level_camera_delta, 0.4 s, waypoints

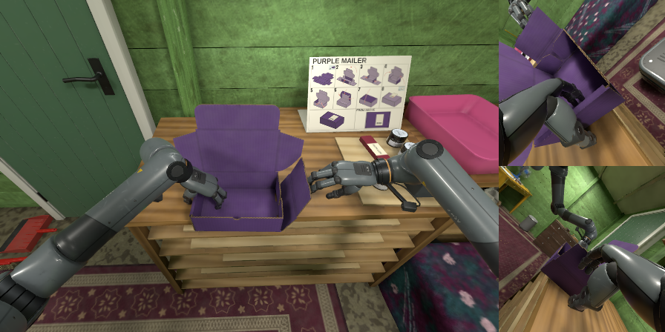R 195 472 378, -53 83 18, -84 -53 -5, 58, tips 17 10 124, 27 84 125, 6 84 125, -13 40 67. L -139 554 400, -17 97 15, -98 -17 -4, 68, tips 16 -5 123, 27 -89 124, 6 -89 125, -13 -40 67. Base. Head 0 45. Camera 581, 0 70 71, 100 0 0

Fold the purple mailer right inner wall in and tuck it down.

R444488515500501498501t500500500i500500500m500500500r500500500 L500511500499500503506t500500500i501488499m500501500r500500500 B500500500
